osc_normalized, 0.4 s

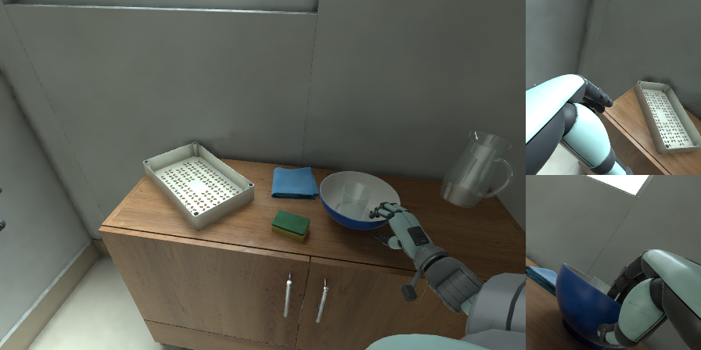R 346 -566 79, 72 -25 -65, 61 -22 76, 34, tips 15 22 124, 21 71 125, 4 71 125, -13 72 122. L 558 93 330, 1 -76 -65, -97 -16 17, 96, tips 15 12 123, 21 -106 124, 4 -106 125, -13 -107 122. Camera 120 -51 591, 66 -47 -59, -58 -82 1

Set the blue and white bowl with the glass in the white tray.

[0.064, -0.017, -0.148, -0.001, 0.000, 0.014, 0.51, 0.000, 0.028, -0.002, -0.005, -0.031, -0.003, 0.000, -0.037, 0.002, 0.000, -0.043, 0.000, 0.000, 0.000, 0.000, 0.000, 0.000, 0.000, -1.00, 0.000, 0.000, 0.000, 0.000, 0.000, 0.000, 0.000, 0.000, 0.000, 0.000, 0.000, 0.000]
